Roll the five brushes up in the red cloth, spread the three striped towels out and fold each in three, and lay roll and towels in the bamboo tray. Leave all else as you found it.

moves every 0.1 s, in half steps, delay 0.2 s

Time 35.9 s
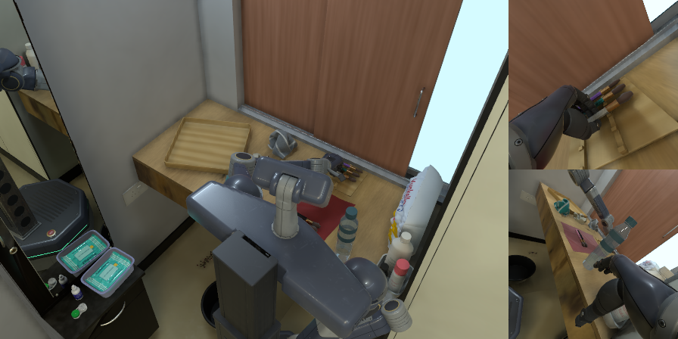C546 R579835432494595530481469593096t515488623i521606624m504606625r487607622l472604602e528834380 L581855585519595524443531424010t516464624i520440625m504440625r487441622l472443609e482794534

L488468484
L480468472e474484504
L472472460e466488501
L464480449t499491497i500506498e456500494
L459488443501502499500e450510486
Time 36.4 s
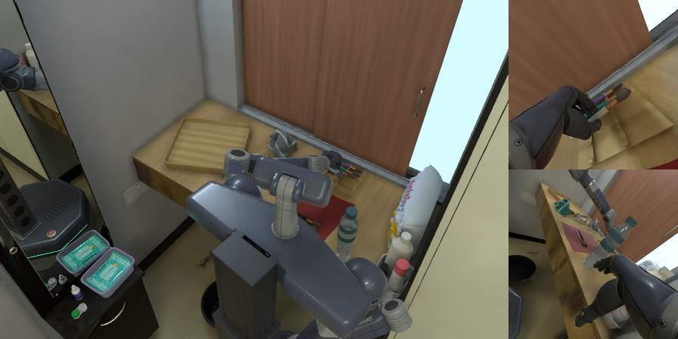C546 R579835432494595530481469593096t515488623i521606624m504606625r487607622l472604602e528834380 L578848581519595525443531424010t516464624i520439625m504440625r487442622l472443609e478792535

L456498440e449516482
L456502437501504499500e449520479
L456502437e447522475
L456504437501504499500e450520472
L455502438e449516471
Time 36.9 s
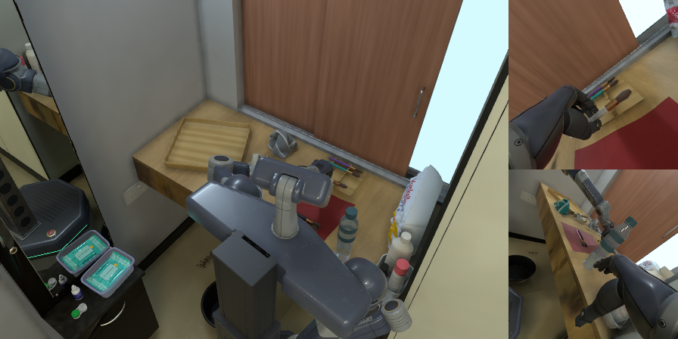C546 R579835432494595530481469593096t515488623i521606624m504606625r487607622l472604602e528834380 L565846563521594526442533426009t516464624i521440625m504440625r487442622l472443609e460796529

L454504437501502499500e451518466
L454504437501504499500e451516464
L455504438501504499500e452512462
L455502438501502499500e452510459
L455502435501502499500t498492498e453508457
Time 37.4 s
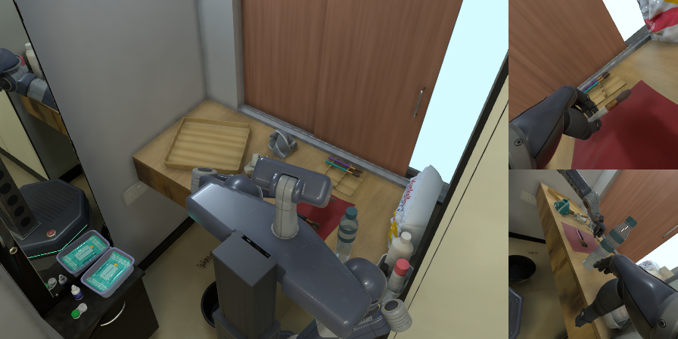C546 R579835432494595530481469593096t515488623i521606624m504606625r487607622l472604602e528835380 L554847548524593527441536428009t516464624i521440625m504440625r487442622l472443609e449800521

L455504435501504499500e454506452
L458504438501504499500e454502452
L459504443501504499500e458496454
L463506447e465486470
L470510457e478476490
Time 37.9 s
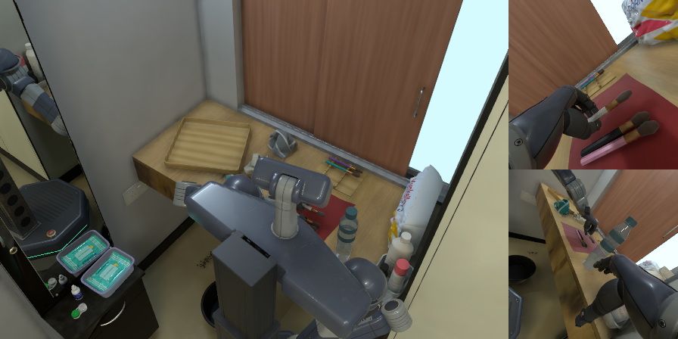C546 R579835432494595530481469593096t515488623i521606624m504606625r487607622l472604602e528834380 L540848530526592528439539431010t515465624i521440625m504440625r487442622l472443609e433802506

L477514469e488474505
L484518477e498478513
L488518481e502484517
L493510490e504490513
Le501496504
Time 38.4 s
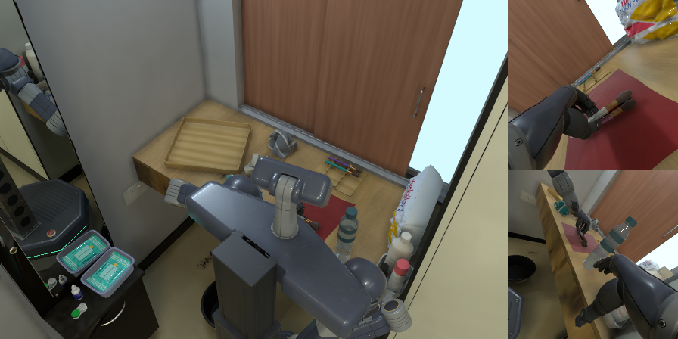C546 R579835432494595530481469593096t515488623i521606624m504606625r487607622l472604602e528834380 L534852522527592528439539431010t515465624i521440625m504440625r487442622l472443609e430797506

L499500499
hold
L500500497
L499502499501504501500
L497506500503508503500
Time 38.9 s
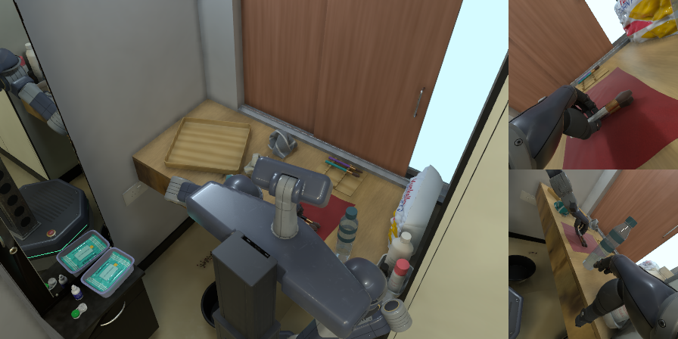C546 R579835432494595530481469593096t515488623i521606624m504606625r487607622l472604602e528834380 L534853522526592528439539431010t515465624i521440625m504440625r487442622l472443609e430796506

L497508500503508500500
L499508499503506500500
L499506499501504501500
L500504497
hold
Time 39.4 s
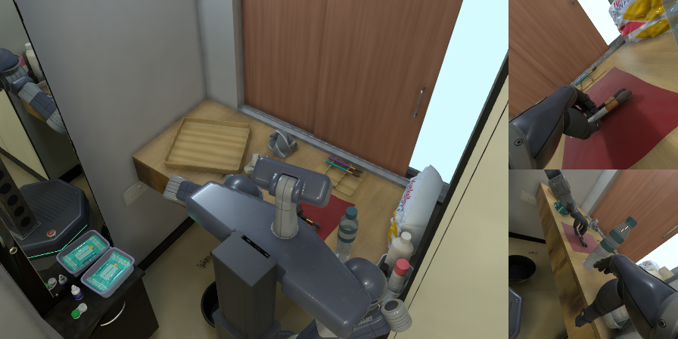C546 R579835432494595530481469593096t515488623i521606624m504606625r487607622l472604602e528834380 L534855522527592528434539435010t515465624i521440625m504440625r487442622l472443609e429794507

L499500499
hold
hold
L501500499t499493498i500503499
Lt500498500i500501500m500501500r500501500
Lt500501500i500499500m500499500r500499500l500499500
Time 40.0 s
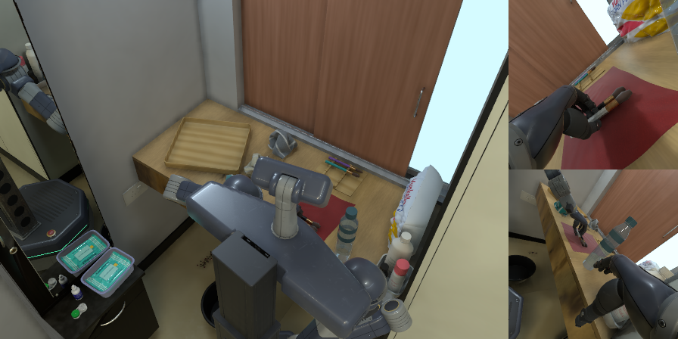C546 R579835432494595530481469593096t515488623i521606624m504606625r487607622l472604602e528834380 L533856522527592528434539435010t515465624i521440625m504440625r487442622l472443609e429795507

Lt500502500i500498500m500498500r500498500l500497500
Lt500503500i500497500m500496500r500496500l500496500
Lt500503500i500497500m500496500r500496500l500496500
Lt500503500i500499500r500496500l500496500
Lr500496500l500493500
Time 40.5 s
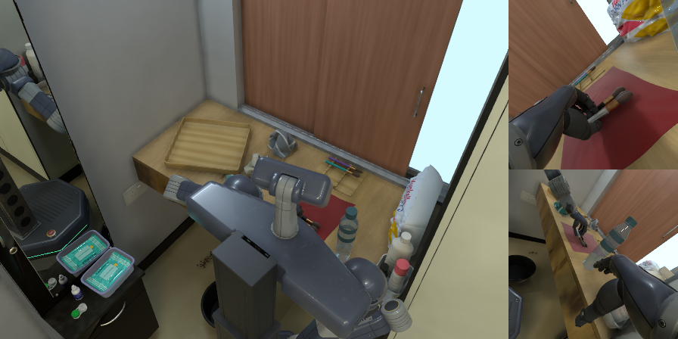C546 R579835432494595530481469593096t515488623i521606624m504606625r487607622l472604602e528834380 L534856522527592528434539435016t515468624i521437625m504438625r487439622l472440609e429795507

Lt500502500i500499500
hold
L499498499
L499490499
L500482497
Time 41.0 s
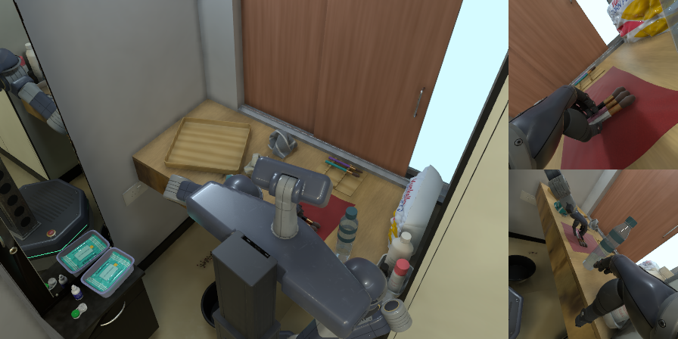C546 R579835432494595530481469593096t515488623i521606624m504606625r487607622l472604602e528834380 L534856522527592528434539435020t515471624i521435625m504436625r487434622l472432609e429795507

L503472500
L504466502
L503476500e504484513
Le502492509
hold
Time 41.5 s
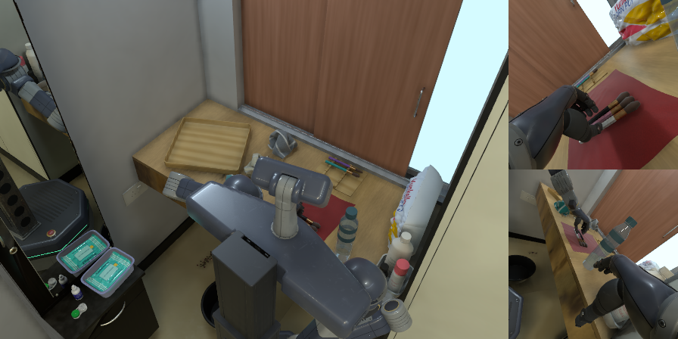C546 R579835432494595530481469593096t515488623i521606624m504606625r487607622l472604602e528834380 L534850522527592528434539435021t515471624i521435625m504436625r487434622l472432609e429791508

hold
L517486522
L534474547
L544478557500498500500
L545486559499496501500e547486549
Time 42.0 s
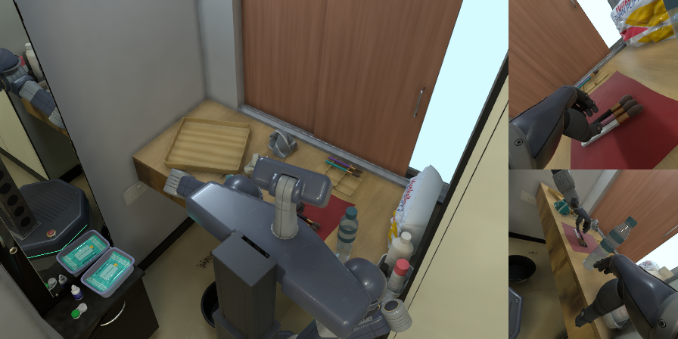C546 R579835432494595530481469593096t515488623i521606624m504606625r487607622l472604602e528834380 L537847526527592528434539435021t515471624i521435625m504436625r487434622l472432609e432789514

L545492559499496501500e551484548
L544496557500496500500e550488541
L544496557500496500500
L545496559499496501500
L544498560499494501500
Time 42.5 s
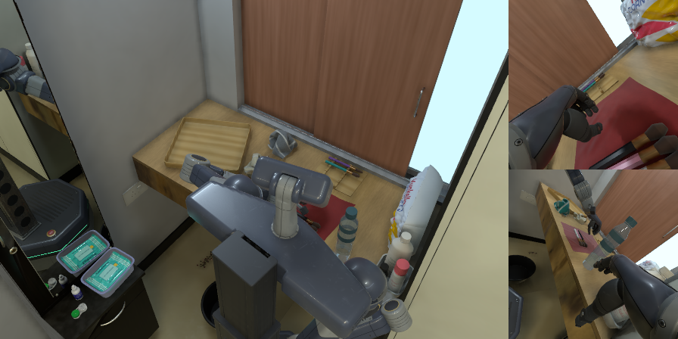C546 R579836432494595530481469593096t515488623i521606624m504606625r487607622l472604602e528834380 L549845543525593528436537433021t515471624i521435625m504436625r487434622l472432609e446785526

L544498560e550486528
L544496557500496500500
L545496559499496501500
L544498560499496501500
L544498560499494501500e554488518
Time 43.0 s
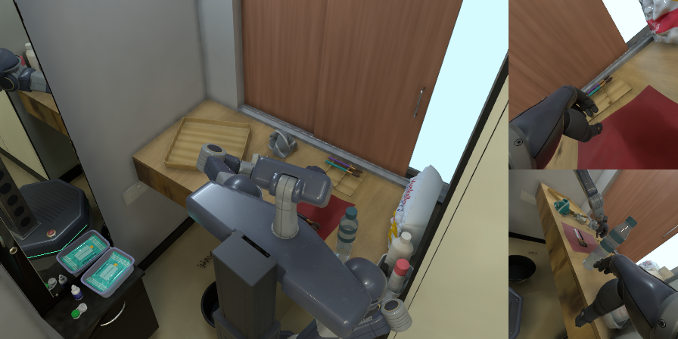C546 R579835432494595530481469593096t515488623i521606624m504606625r487607622l472604602e528834380 L562845560523594527439535429021t515471624i521435625m504436625r487434622l472432609e460781533

L544496557e556484517
L544496557500496500500e556486514
L544496560500496500500e559488511
L544498560499496501500
L541502554499494501500
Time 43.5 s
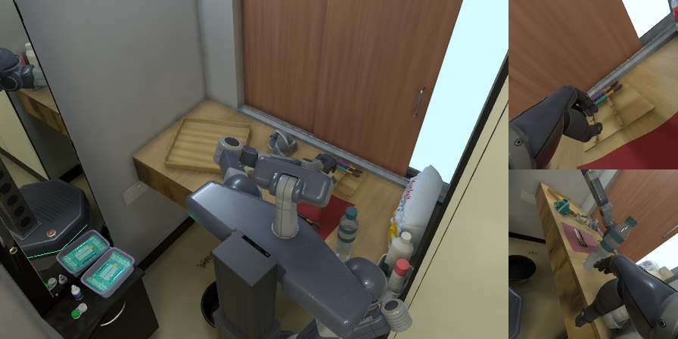C546 R579835432494595530481469593096t515488623i521606624m504606625r487607622l472604602e528834380 L574845577520595526441533426021t515471624i521435625m504436625r487434622l472432609e476777538

L537506547
L532516538500498500500
L524524530e545512497
L512522513
L503514503
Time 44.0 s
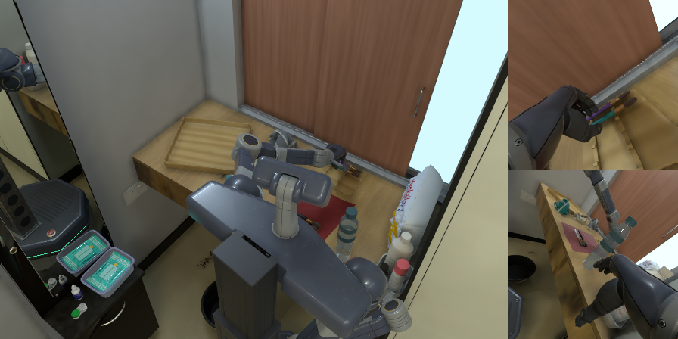C546 R579835432494595530481469593096t515488623i521606624m504606625r487607622l472604602e528834380 L585848591518595524443531424021t515471624i521435625m504436625r487434622l472432609e490778538

L499510499
L499510499
L500510497
L500508497
L499508499
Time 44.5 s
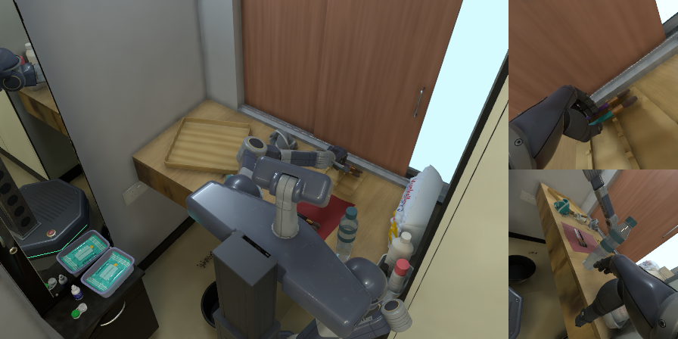C546 R579835432494595530481469593096t515488623i521606624m504606625r487607622l472604602e528834380 L585852592519595525443531424021t515471624i521435625m504436625r487434622l472432609e492781537

L499508499
L499506499
L499506499
hold
L500500497
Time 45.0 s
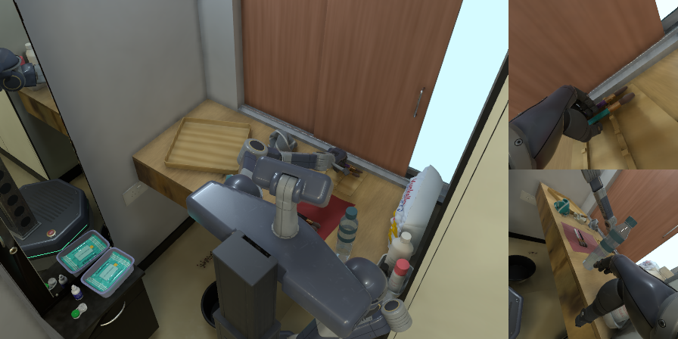C546 R579835432494595530481469593096t515488623i521606624m504606625r487607622l472604602e528834380 L585854592519595525443531424021t515471624i521435625m504436625r487434622l472432609e492783537

hold
hold
L500498497t500496500i500503500m500504500r500505500l500505500
L500498494t500494500i500504500m500505500
Lr500506500l500506500
Lt500495500i500504500m500505500r500506500l500506500
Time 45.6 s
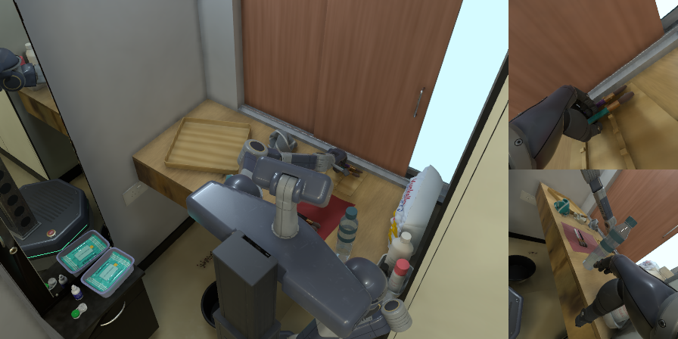C546 R579835432494595530481469593096t515488623i521606624m504606625r487607622l472604602e528834380 L586855592519595525443531424015t515468625i521437625m504438625r487438622l472436609e492783537

Lt500495500i500504500m500505500r500506500l500506500
Lt500500499i500504500m501500500r500506500l500506500
Lt500496498i500500499m500501499r500501499l500502500
Lt501491497i500502499m500501499r501502499
Lt501486496i500503499m500503499
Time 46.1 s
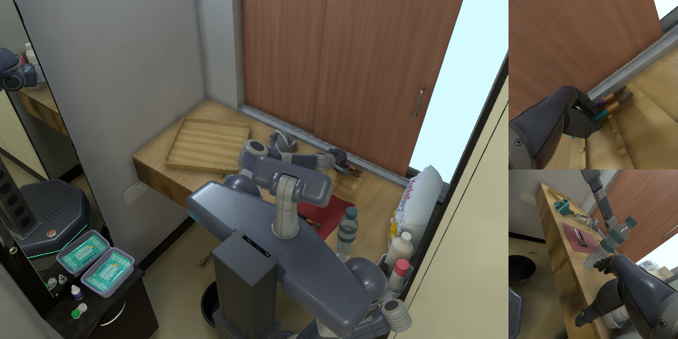C546 R579835432494595530481469593096t515488623i521606624m504606625r487607622l472604602e528834380 L586855592519595525443531424011t515467625i521441626m504441626r487444622l472444610e492783537

Li500505499r501502499
Li500506498m500504498r500502499
Lt500490497
hold
hold
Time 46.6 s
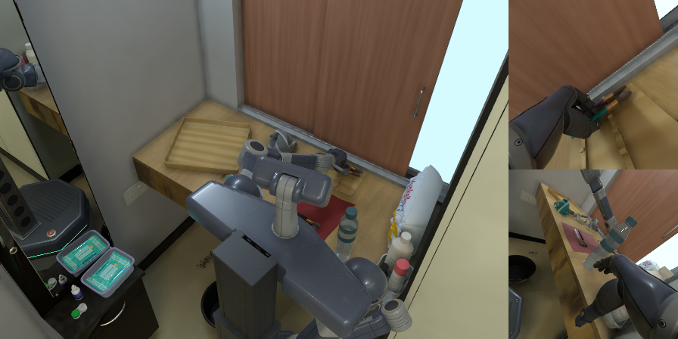C546 R579835432494595530481469593096t515488623i521606624m504606625r487607622l472604602e528834380 L586855592519595525443531424008t516464624i521440625m504441625r487443622l472443610e492783537

L499488499
L497478497
L493470490
L490468482e487476506
L480470472
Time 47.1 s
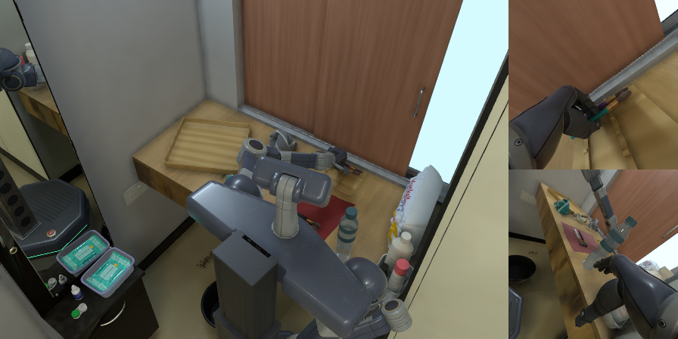C546 R579835432494595530481469593096t515488623i521606624m504606625r487607622l472604602e528834380 L585851591519595525443531424008t516464624i521440625m504442625r487444622l472443610e490781537

L474472462
L467480452497502503500
L462488446496502504500e457480501
L460496444494502505500e462480500
L460498444494504505500e463484498
